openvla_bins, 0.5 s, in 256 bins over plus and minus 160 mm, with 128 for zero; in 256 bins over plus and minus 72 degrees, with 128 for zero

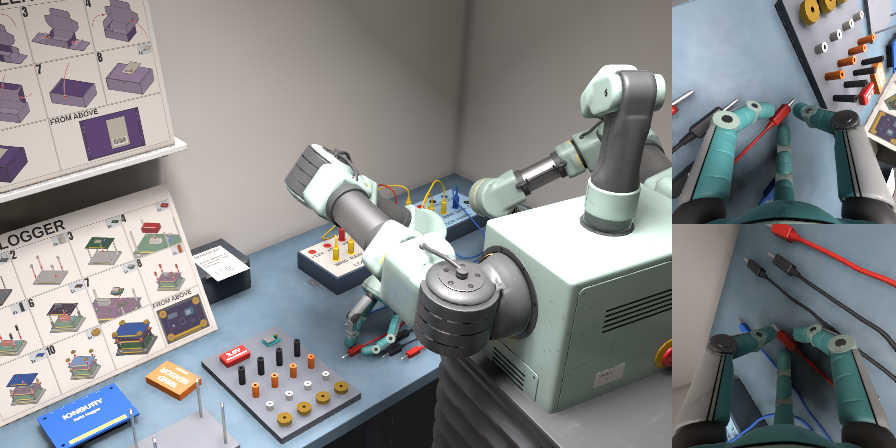R 439 51 1731, 51 44 74, -57 82 -10, 25, tips 0 -21 147, 18 10 147, -18 10 146. L 40 222 1423, -51 86 0, -57 -34 -74, 25, tips 0 20 146, 18 -11 147, -18 -11 147. Base. Camera 910, 0 -87 -49

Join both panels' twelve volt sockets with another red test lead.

126 133 129 128 128 128 26 128 133 128 123 125 128 132 126 128 129 132 132 128 128 128 27 128 124 128 123 131 128 132 131 128 128 128 128
